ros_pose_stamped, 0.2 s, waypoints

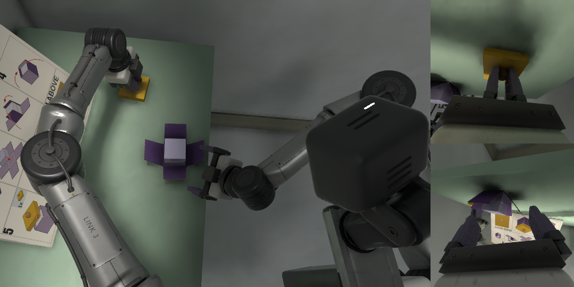R 382 114 859, 51 51 -69, -86 40 -32, 94. L 663 260 817, -8 -25 -97, 95 -32 0, 16. Base. Camera 143 210 1740, 32 -15 -94, -16 -98 10
right_pose: {position: {x: 0.3816, y: 0.1143, z: 0.8589}, orientation: {x: -0.542, y: 0.744, z: 0.063, w: 0.386}}
right_gripper: {position: 0.0936}
left_pose: {position: {x: 0.6631, y: 0.2596, z: 0.8171}, orientation: {x: 0.807, y: 0.576, z: -0.106, w: 0.077}}
left_gripper: {position: 0.0164}
base: {forward: 0.0000, left: 0.0000, turn_left: 0.000}

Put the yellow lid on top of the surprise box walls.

right_pose: {position: {x: 0.3816, y: 0.1145, z: 0.8590}, orientation: {x: -0.542, y: 0.744, z: 0.063, w: 0.386}}
left_pose: {position: {x: 0.6484, y: 0.2444, z: 0.8441}, orientation: {x: 0.797, y: 0.590, z: -0.105, w: 0.079}}
left_gripper: {position: 0.0125}
